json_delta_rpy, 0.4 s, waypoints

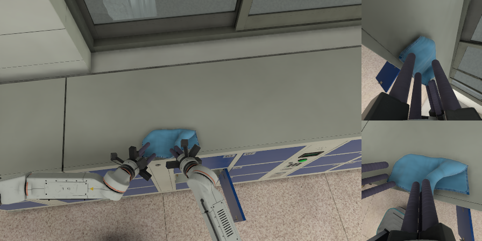R 652 -360 1055, 60 44 -67, 78 -50 37, 9. L 645 -250 1048, 70 -33 -64, 68 2 73, 44. Camera 343 -408 2153, 37 3 -93, 6 -100 0

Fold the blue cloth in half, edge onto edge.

{"right": {"position": {"x": 0.1, "y": 0.0, "z": -0.2}, "grip": 0.03}, "left": {"position": {"x": 3.2, "y": 1.7, "z": 0.8}, "rotation": {"roll": 11.6, "pitch": -2.2, "yaw": -10.0}}}
